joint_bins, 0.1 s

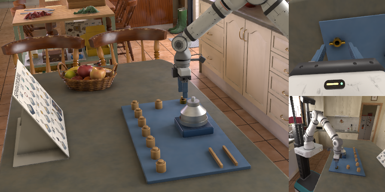R joints 15 37 94 0 49 -34, 614 -150 962, 0 0 -100, -32 95 0, 66. Torso joints 537. Base. Camera 490 1556 1646, 16 -91 -38, -99 -15 -5

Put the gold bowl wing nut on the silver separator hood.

128 130 129 128 125 128 154 128 128 128 128
